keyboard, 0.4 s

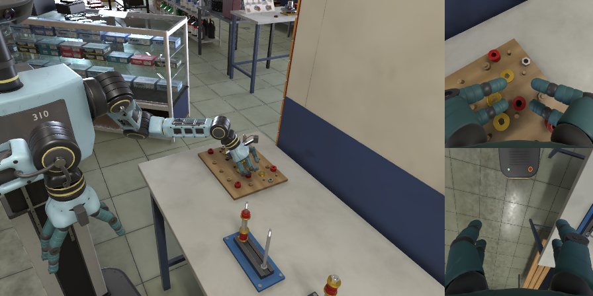R -252 510 407, 0 100 0, 74 0 67, 112, tips 19 -66 131, 19 66 131, -19 66 131, -19 -66 131. L 151 749 953, 63 77 -7, -11 0 -99, 30, tips 19 23 109, 19 -23 109, -19 -23 109, -19 23 109. Base. Camera 802, 2 57 82, 100 -3 0

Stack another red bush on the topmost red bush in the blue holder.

L> f19
